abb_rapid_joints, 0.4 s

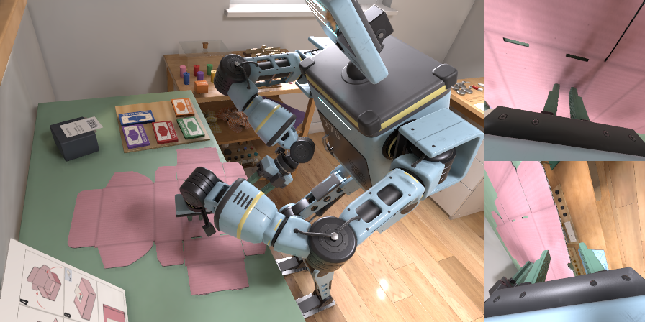R joints 125 -1 -117 126 -129 97 52, 387 -7 12, 63 -10 -77, -76 13 -64, 56. L joints 103 21 -74 75 -94 80 -48, 587 49 18, -5 -35 -94, 99 -15 0, 20. Torso joints 343. Base. Camera 750 637 760, -33 -68 -65, -93 35 10
T_ROB_R: MoveAbsJ [125.3,-0.8,-117.0,126.0,-128.9,97.0,52.1], vmax, fine, tool0;
T_ROB_R: g_MoveTo 56.1;
T_ROB_L: MoveAbsJ [103.0,20.6,-74.1,74.6,-93.7,80.1,-48.4], vmax, fine, tool0;
T_ROB_L: g_MoveTo 19.7;
Set_torso [343.4];
Set_base [0.0,0.0,0.0];

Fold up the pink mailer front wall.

T_ROB_R: MoveAbsJ [125.8,0.9,-117.4,123.7,-129.7,94.2,49.0], vmax, fine, tool0;
T_ROB_L: MoveAbsJ [102.5,20.4,-74.3,73.9,-93.9,79.6,-48.8], vmax, fine, tool0;
T_ROB_L: g_MoveTo 19.8;
Set_base [0.0,-0.1,0.0];
